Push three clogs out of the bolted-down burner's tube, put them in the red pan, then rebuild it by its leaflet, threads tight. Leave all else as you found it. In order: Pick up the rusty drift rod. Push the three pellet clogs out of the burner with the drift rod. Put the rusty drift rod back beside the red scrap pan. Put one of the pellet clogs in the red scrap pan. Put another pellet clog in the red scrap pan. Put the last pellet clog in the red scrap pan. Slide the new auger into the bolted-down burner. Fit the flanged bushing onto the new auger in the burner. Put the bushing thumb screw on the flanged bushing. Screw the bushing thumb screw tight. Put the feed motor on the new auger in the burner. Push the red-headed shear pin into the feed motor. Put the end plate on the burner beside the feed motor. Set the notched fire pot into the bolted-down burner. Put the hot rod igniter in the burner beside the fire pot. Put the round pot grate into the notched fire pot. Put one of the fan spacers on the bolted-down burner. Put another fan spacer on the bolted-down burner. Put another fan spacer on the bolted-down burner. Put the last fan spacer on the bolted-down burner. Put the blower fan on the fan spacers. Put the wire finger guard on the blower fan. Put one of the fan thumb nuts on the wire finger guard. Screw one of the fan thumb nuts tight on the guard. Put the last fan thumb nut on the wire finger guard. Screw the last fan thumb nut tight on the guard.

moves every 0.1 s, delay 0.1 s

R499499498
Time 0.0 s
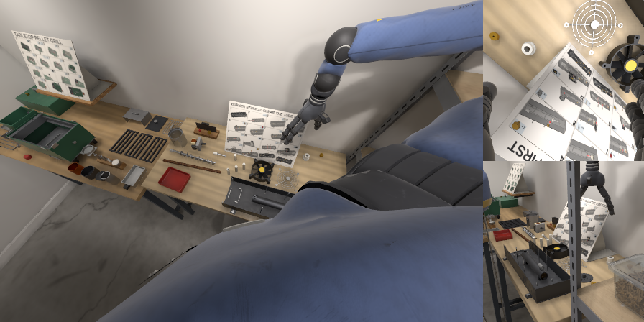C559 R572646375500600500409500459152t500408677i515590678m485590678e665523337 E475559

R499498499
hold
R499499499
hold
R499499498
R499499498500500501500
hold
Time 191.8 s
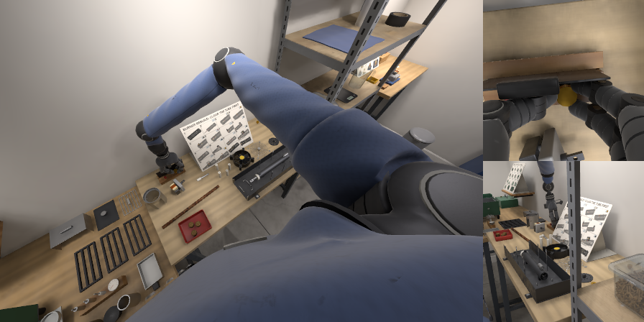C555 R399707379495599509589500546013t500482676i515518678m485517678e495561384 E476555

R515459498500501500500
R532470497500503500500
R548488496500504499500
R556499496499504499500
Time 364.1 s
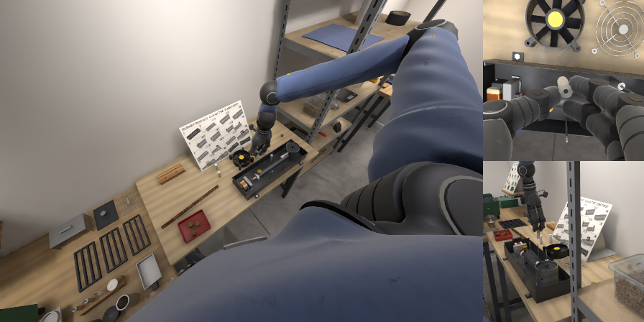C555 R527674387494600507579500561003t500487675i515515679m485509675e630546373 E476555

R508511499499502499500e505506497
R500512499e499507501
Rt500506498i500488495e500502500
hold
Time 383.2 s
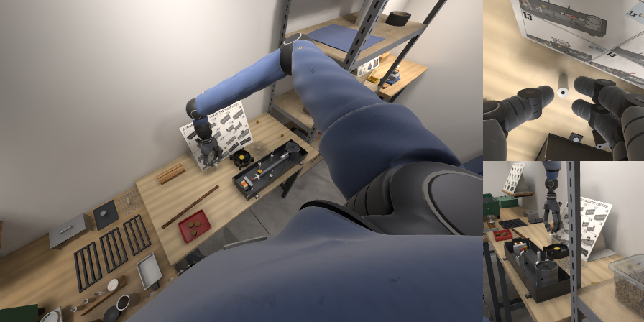C555 R460702388507600495555500584022t500477677i515521678m485522679e547562397 E476555

R500515498
R500509498
hold
hold
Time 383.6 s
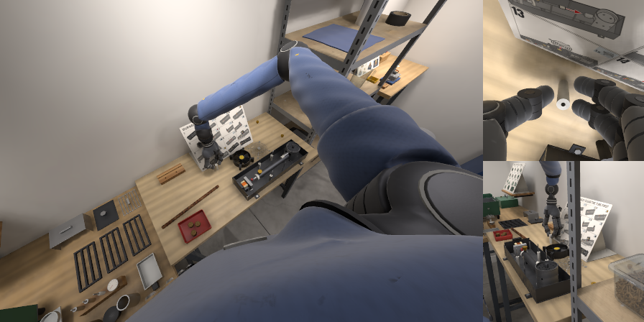C555 R460707388507600495555500584022t500477677i515521678m485522679e546565396 E476555

R500498499t500504500i500495500m500495500
Rt500505500m500494500
Rt500505500i500494500m500494500
Rt500505500i500494500m500494500
Rt500501499i500498499m500498499
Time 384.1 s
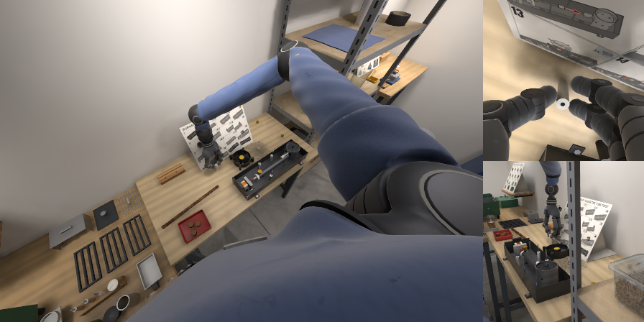C555 R460706388507600495555500583012t500482677i515516678m485516679e546565397 E476555

Rt500505498i500497498m500495498
Rt500508497i500495498m500493497
Rt500509497i500494498m500492497
hold
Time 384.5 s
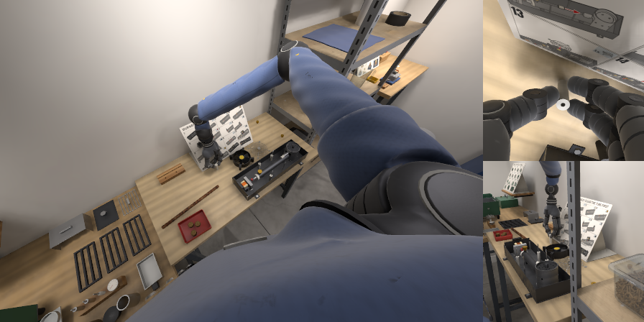C555 R460706388507600495555500583006t500485676i515512677m485515678e546565396 E476555

Ri500497499m500491497
hold
Rm500490497
Ri500499500
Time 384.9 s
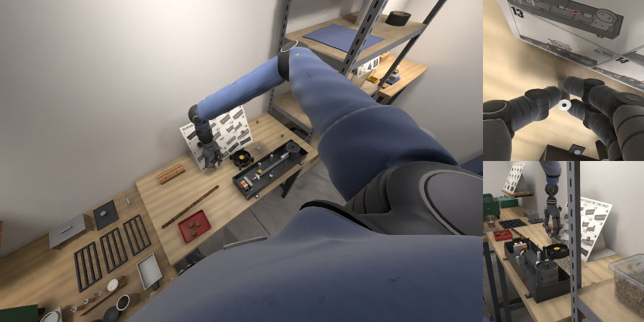C555 R460706388507600495555500583003t500486675i515508676m485515678e547565397 E476555

R500497498
R500486499
R500473499
R505459499
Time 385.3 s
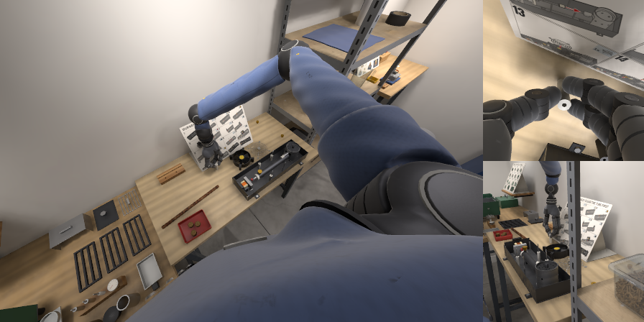C555 R461703388507600496555500583003t500486675i515507676m485515679e548561397 E476555

R515454497499501500500
R532461498499503500500t500505498i500501500m500491496e537475501
R549476497500505499500
R558486497500506499500
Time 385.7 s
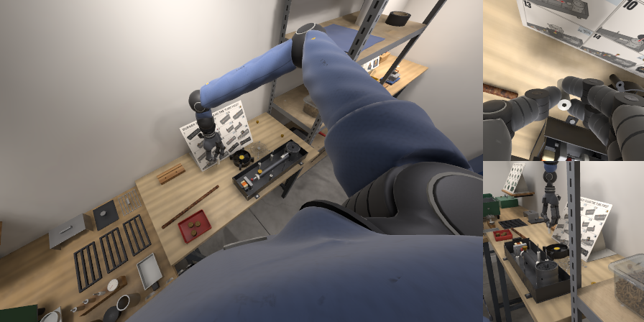C555 R471686388507600495557500582003t500486675i515508676m485515678e564551397 E476555

R559489498499506500500
R559490497499506500500
R558490496499506499500t500506498i500499500m500490496
R558490496500505499500
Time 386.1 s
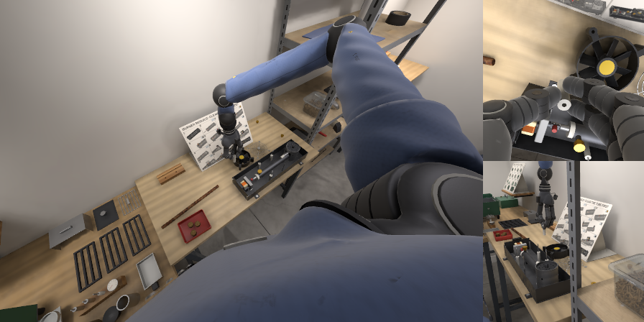C555 R495682387506600495565500576003t500486675i515508676m485515678e590548392 E476555

R558490497500505499500e558492480
R559490497500506499500e558492477
R558489497499506499500e558493474
R558489497499506499500e556495471
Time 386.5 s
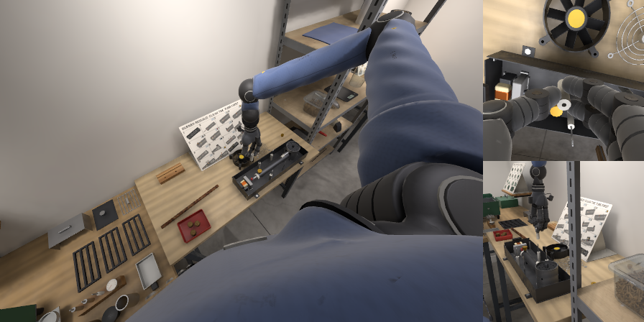C555 R521678386505600495571500571003t500486676i515507676m485515678e615545382 E476555

R558491497500506499500t500505498m500491497e557499467
R558490498500506499500i500501500e558501463
R558490497500505499500e553502461
R556492497500505499500e550501460
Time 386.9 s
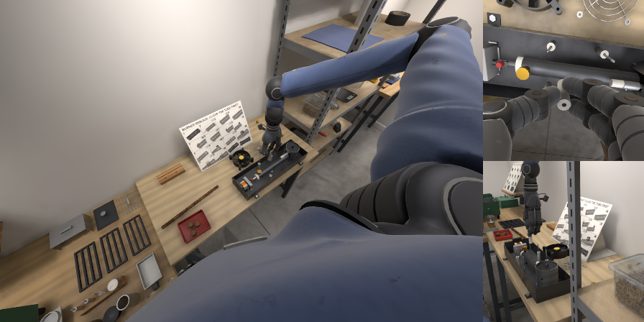C555 R546675386505600493577500564003t500486676i515508676m485515678e639545366 E476555

R550495497500505499500
R531506497
R512516498500501499500
R500513500
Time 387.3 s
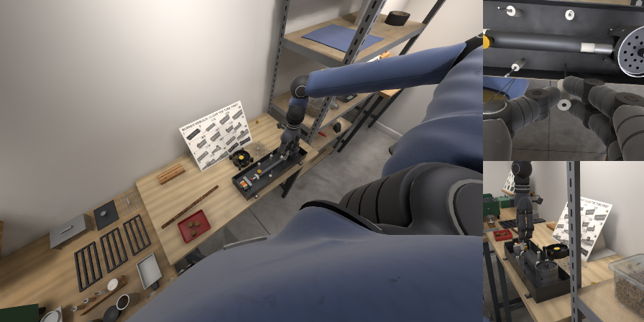C555 R563676385505600493580500560003t500486676i515508676m485515678e650547357 E476555

hold
hold
hold
hold
